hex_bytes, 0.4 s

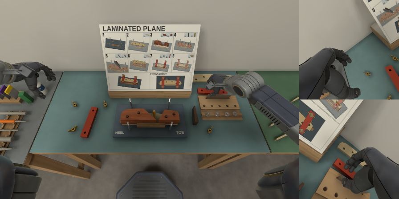R 296 574 416, 0 100 4, -3 -4 100, 20, tips 15 29 124, 24 64 126, 7 64 125, -10 40 66, -21 39 59. L -376 424 329, 0 100 0, 0 0 -100, 67, tips 15 -6 125, 24 -88 125, 7 -88 126, -10 -41 66, -22 -39 60. Base. Head 0 57. Camera 667, 0 84 54, 100 0 0

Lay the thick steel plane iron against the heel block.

74583B9137F180884ECA28008008008008008008008008008008008008008008008008008008008008004CD800800800800800800800800800800800800800800800800800800800800
